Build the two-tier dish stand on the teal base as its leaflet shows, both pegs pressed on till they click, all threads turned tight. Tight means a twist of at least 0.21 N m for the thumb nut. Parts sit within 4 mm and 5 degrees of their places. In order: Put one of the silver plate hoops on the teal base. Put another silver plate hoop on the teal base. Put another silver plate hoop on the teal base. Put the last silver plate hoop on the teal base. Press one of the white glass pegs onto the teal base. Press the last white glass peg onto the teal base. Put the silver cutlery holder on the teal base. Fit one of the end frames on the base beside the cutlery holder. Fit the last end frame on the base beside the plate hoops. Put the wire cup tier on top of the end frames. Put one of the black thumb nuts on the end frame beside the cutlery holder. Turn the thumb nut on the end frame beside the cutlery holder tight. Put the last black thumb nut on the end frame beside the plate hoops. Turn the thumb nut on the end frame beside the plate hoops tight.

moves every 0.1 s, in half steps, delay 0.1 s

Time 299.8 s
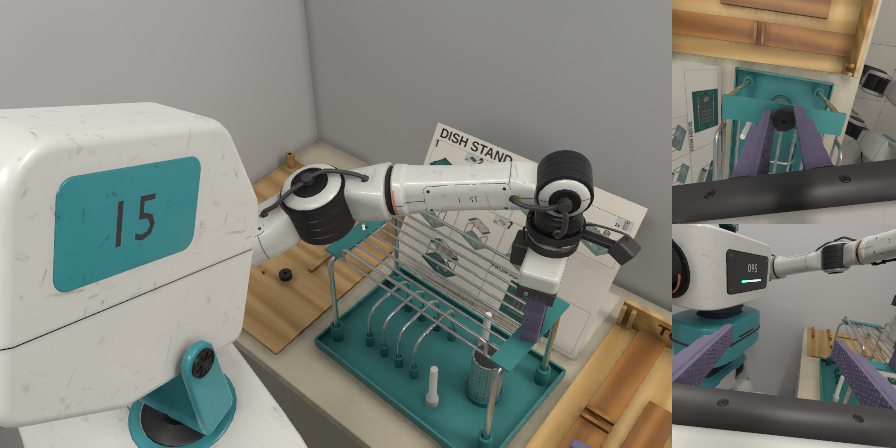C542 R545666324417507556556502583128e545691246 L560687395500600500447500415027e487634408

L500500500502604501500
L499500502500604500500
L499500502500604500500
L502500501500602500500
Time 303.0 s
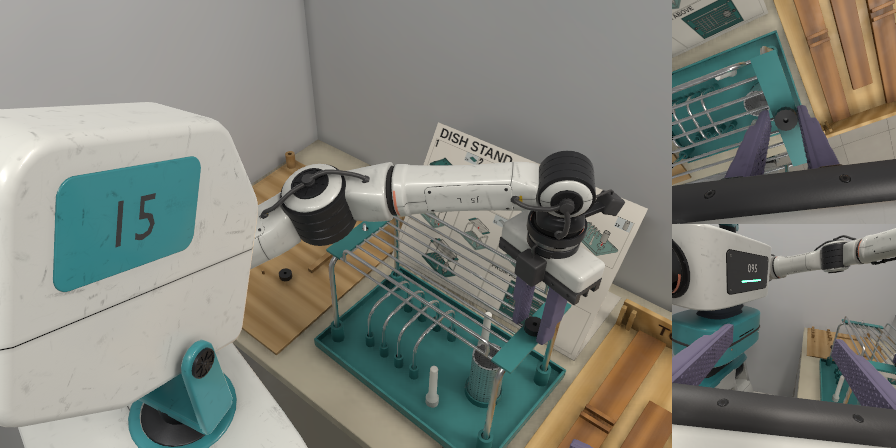C542 R545666324417507556556502583128e545691246 L560687395500600500564500423035e487634407

L500500500500396500500
L500500500500396500500
L500500500500398500500
L500500500500398500500
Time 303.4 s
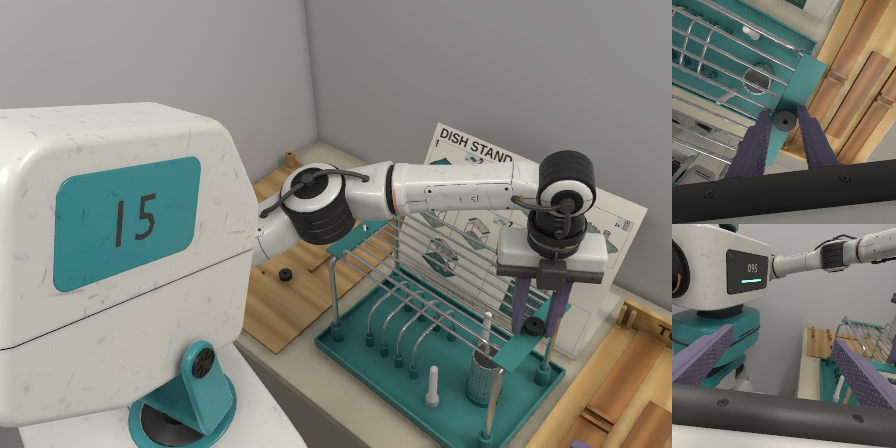C542 R545666324417507556556502583128e545691246 L560687395500600500600500493035e487633407

L500500500500396500500
L500500500500396500500
L500500500500404500500
L500498500500442500500
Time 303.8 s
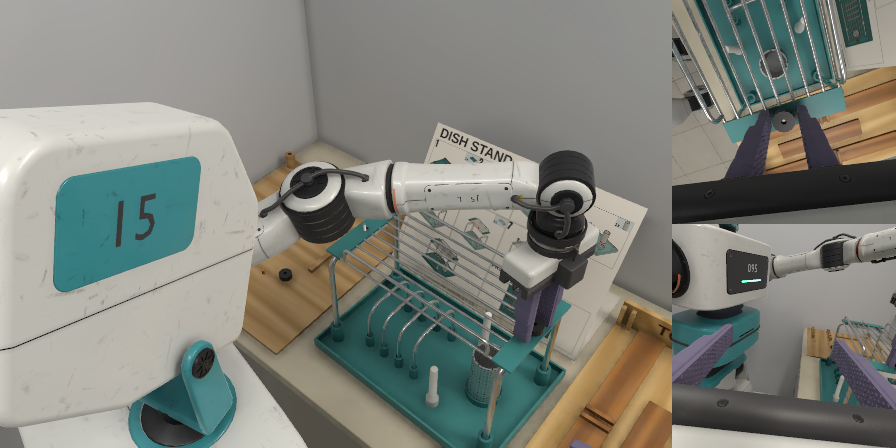C542 R545666324417507556556502583128e545691246 L560687395500600500575500566035e487633407

L500498500500480500500
hold
L500500500500502500465
hold
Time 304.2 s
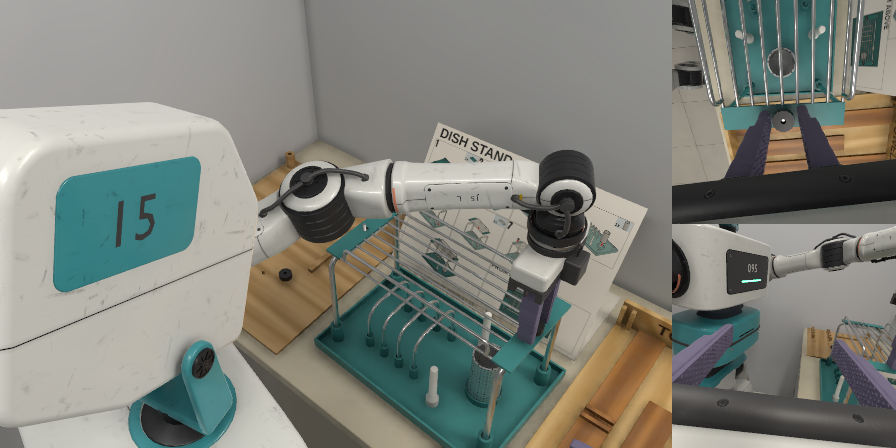C542 R545666324417507556556502583128e545691246 L560687395500600500563500578035e487632407

hold
hold
hold
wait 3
L500502500500544500500
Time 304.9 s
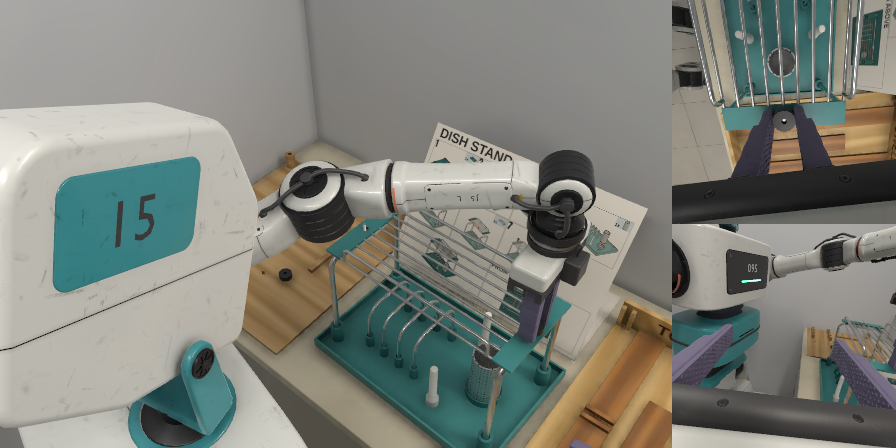C542 R545666324417507556556502583128e545691246 L560687395500600500564500577027e487632407

L500502500500588500500
L500500500500602500500
L500502500500602500500
L500502500500602500500
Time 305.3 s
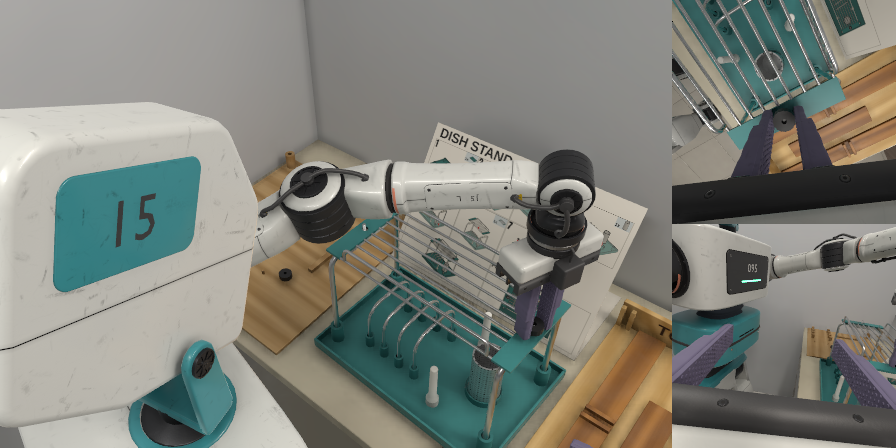C542 R545666324417507556556502583128e545691246 L560687395500600500594500535027e487633407

L500502500502604501500
L500502500502604501500
L499502497500604500500
L498502499500604500500
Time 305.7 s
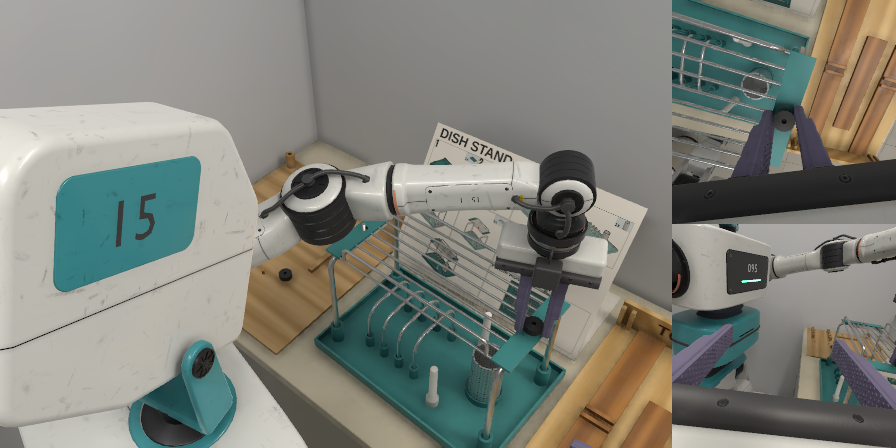C542 R545666324417507556556502583128e545691246 L560687396500600500591500458027e487633407

L498502499500604500500
L500502500499602502500
L500502500499602502500
L500502500500604500500
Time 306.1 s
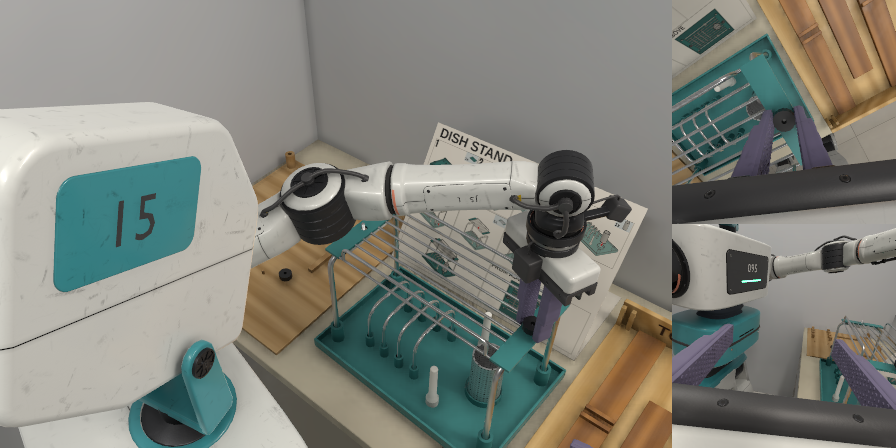C542 R545666324417507556556502583128e545691246 L560687395500600500533500406027e487634407

L500502500500604500500
L500502500500604500500
L499502502500604500500
L499502502500602500500
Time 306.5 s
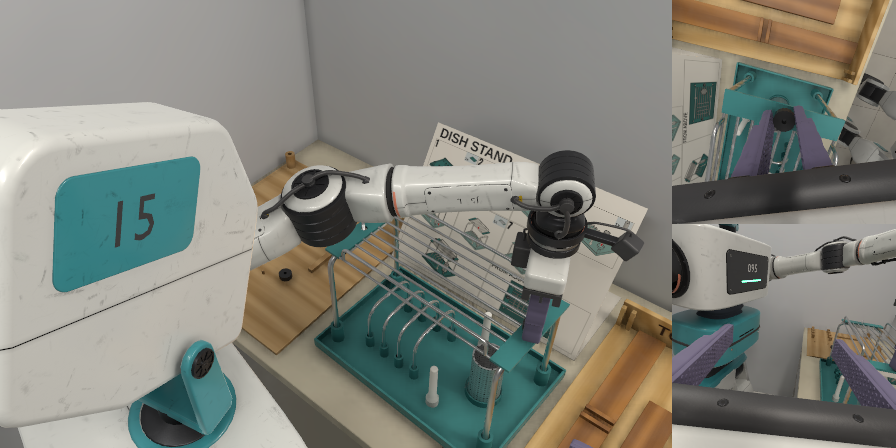C542 R545666324417507556556502583128e545691246 L560687395500600500455500410027e487634407

L499502502500602500500
L501502503500604500500
L501502503500604500500
L501502503500602500500
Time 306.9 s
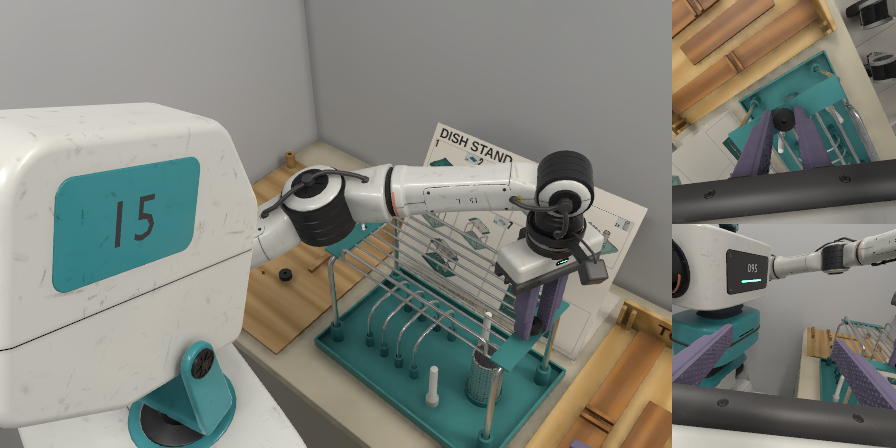C542 R545666324417507556556502583128e545691246 L560687395500600500405500469027e487635408

L501502503500602500500
L501502503500604500500
L501502503501604498500
L501502503501604498500
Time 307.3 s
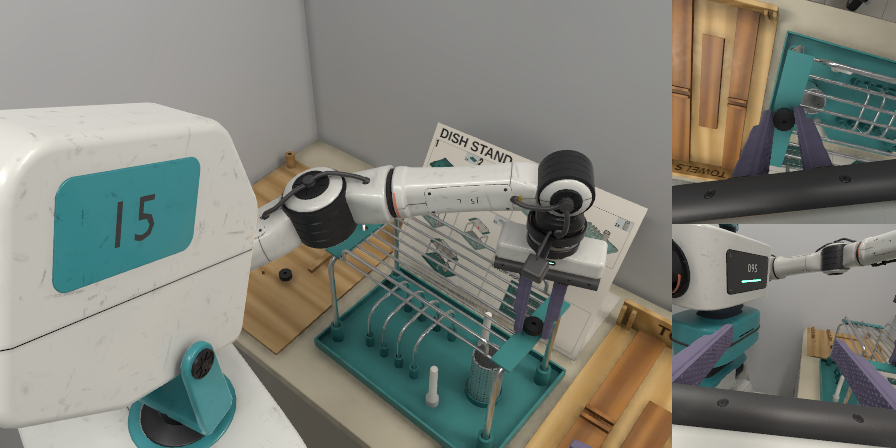C542 R545666324417507556556502583128e545691246 L560687395500600499411500546027e488635408

L501502503502596501500
L500502500502560501500
L500502500500524500500
hold
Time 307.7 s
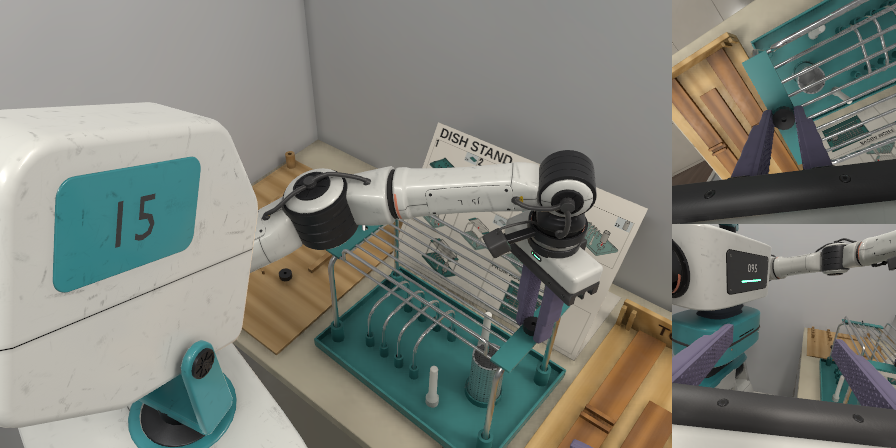C542 R545666324417507556556502583128e545691246 L560687395500600500456500590027e488636407

L500502500500502500500
L500502500500500500517
hold
hold
hold
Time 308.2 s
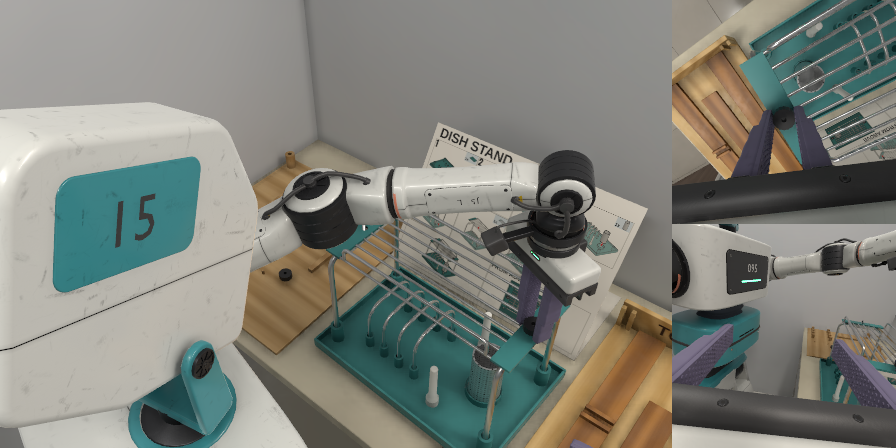C542 R545666324417507556556502583128e545691246 L560687395500600500458500591029e488636408

hold
hold
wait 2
L500500500500468500491
L500500500500440500460
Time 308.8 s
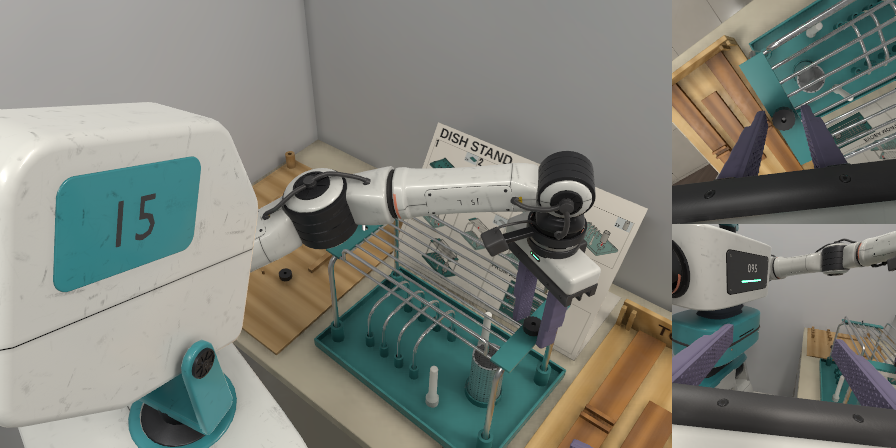C542 R545666324417507556556502583128e545691246 L560688395500600500458500591044e488636408

L500498500500456500460
L500498500500486500468
hold
L500500500500504500500
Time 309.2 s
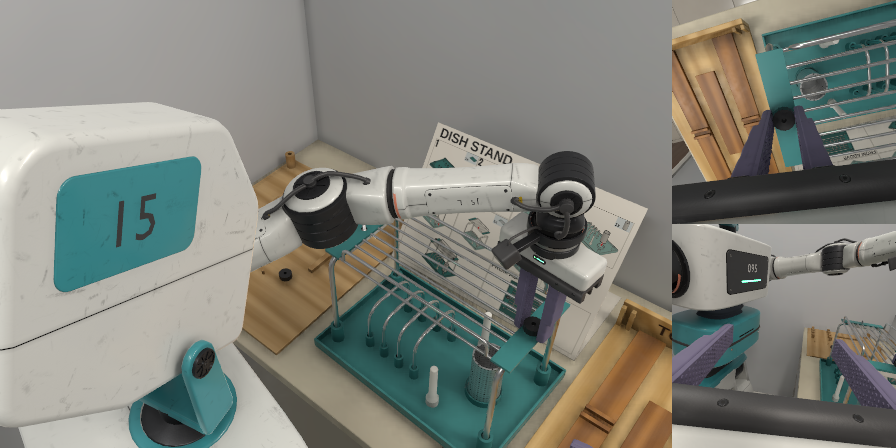C542 R545666324417507556556502583128e545691246 L560688395500600500434500575027e488636408

L500500500500534500500
L500500500500560500500
L500500500500546500500
L498500499
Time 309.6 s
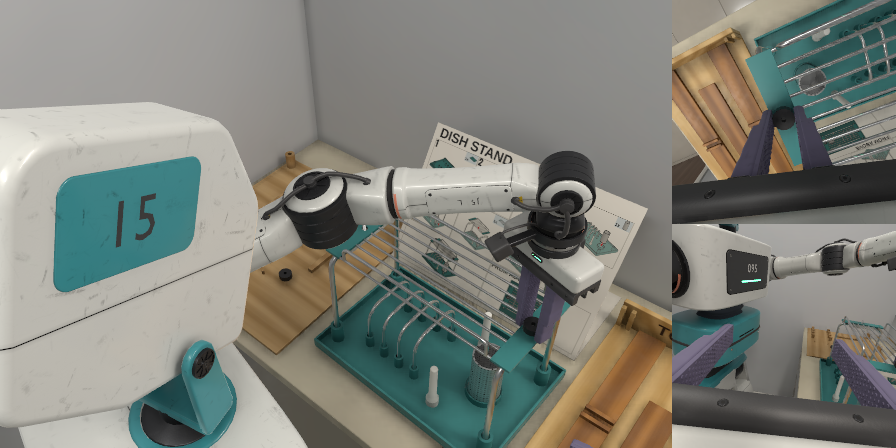C542 R545666324417507556556502583128e545691246 L560688395500600500453500588027e488636407

hold
hold
L497500501500502500517
hold
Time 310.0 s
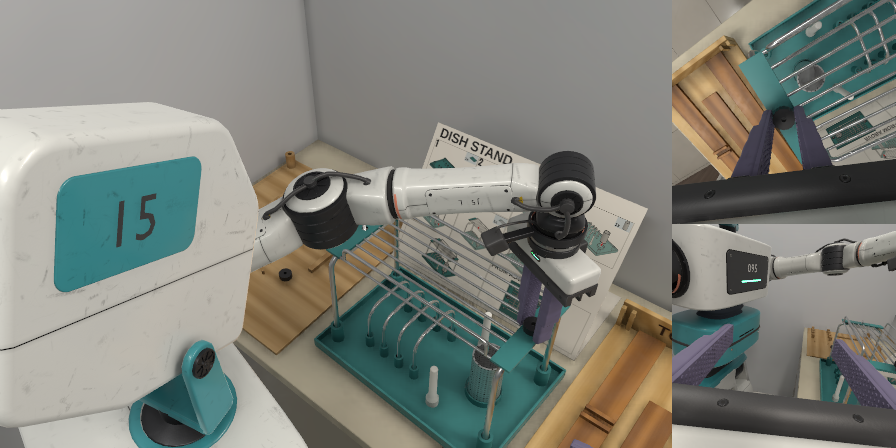C542 R545666324417507556556502583128e545691246 L560688395500600500459500591027e488636408

hold
hold
hold
hold
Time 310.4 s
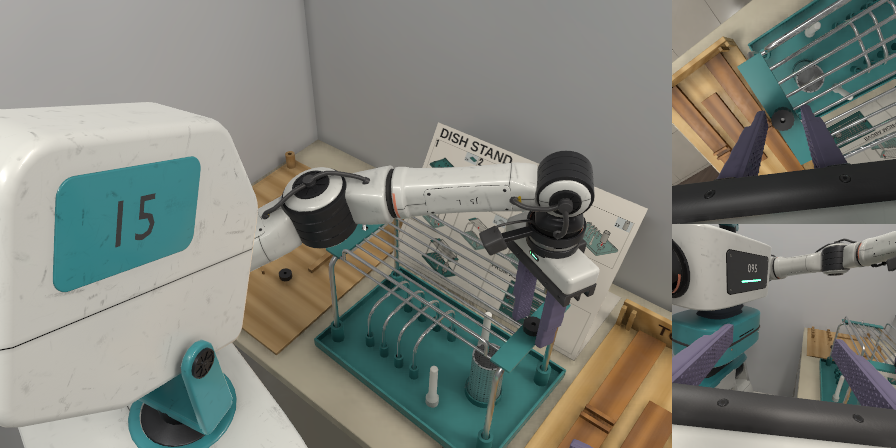C542 R545666324417507556556502583128e545691246 L560688396500600500460500592044e487636408

hold
hold
L500484500
L500466500500500500504
L489448507500496500500
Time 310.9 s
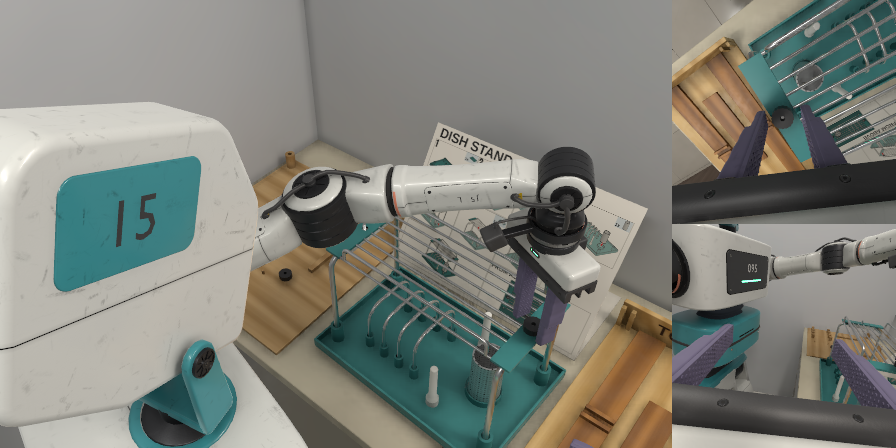C542 R545666324417507556556502583128e545691246 L560685396500600500460500592044e488635407

L474442521500488500500
L452458541500478500500
L431478559500470500500e442484596
L420492568500466500500e428480600
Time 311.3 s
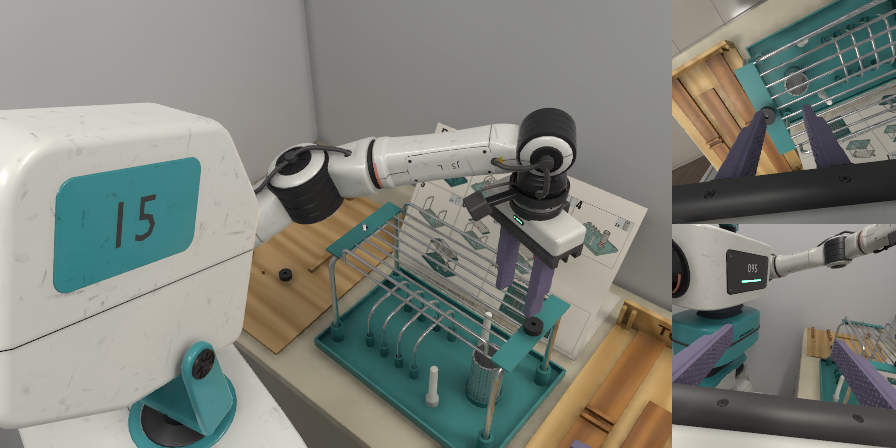C542 R545666324417507556556502583128e545691246 L552675402501600500449500586048e483630413

L418496567499464502500e422484588
L419498565499462502500
L419500565499464502500e421490566
L419504565497464501500e415486558
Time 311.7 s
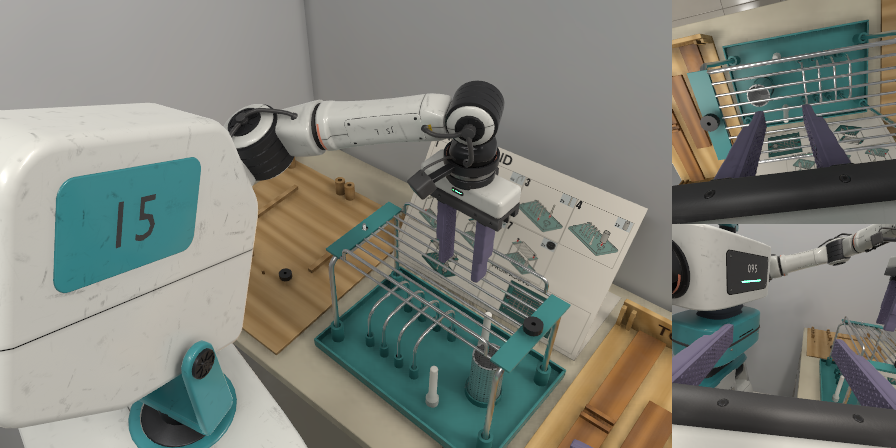C542 R545666324417507556556502583128e545691246 L534674417501600501427500569048e466627434

L418506567497464501500e417496552
L418506567499464502500e419506546
L421508566499464502500e421510539
L421510566499464502500e423512533
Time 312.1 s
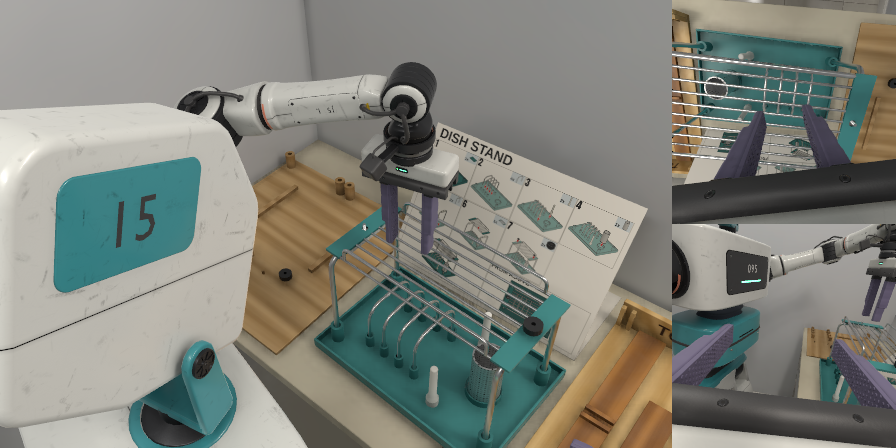C542 R545666324417507556556502583128e545691246 L516675431501600500411501546048e446626446

L421510566499464502500e421514528
L421508566499466502500
L419510565499466502500
L421510566499464502500
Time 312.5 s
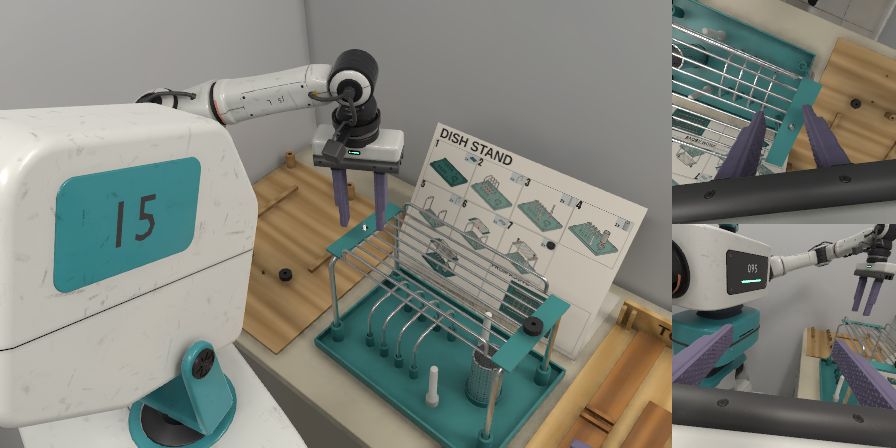C542 R545666324417507556556502583128e545691246 L498678446501600500402501520048e428629452

L421510566501464503500
L421510564501464503500
L423512565500464500500
L426518562500466500500e436518495
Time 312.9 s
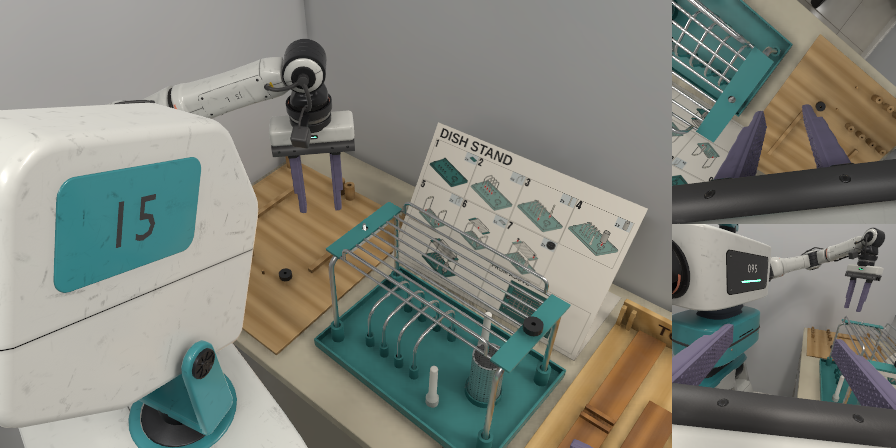C542 R545666324417507556556502583128e545691246 L480680460501600500400501492048e411635454

L430528558501466503500
L436542552501464503500
L444556547500464500500
L456574538500466500500
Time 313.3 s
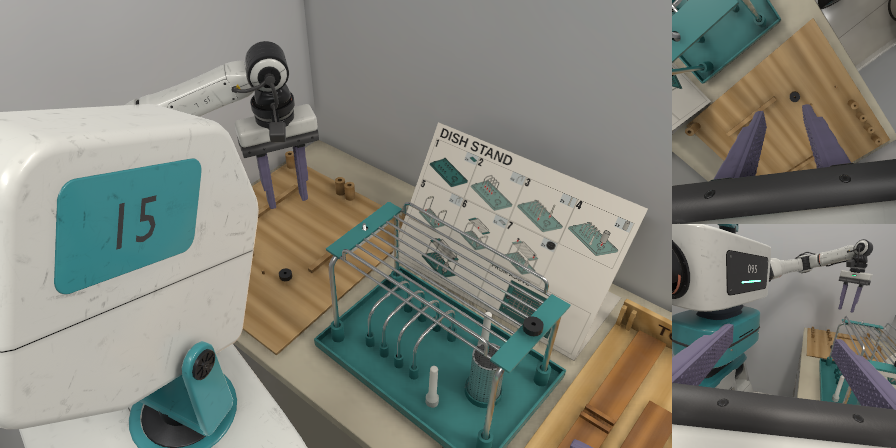C542 R545666324417507556556502583128e545691246 L465688472500600500406500465048e397640453

L467588529502468501500
L480596516502472501500
L489600509500474500500
L497602503500476500500
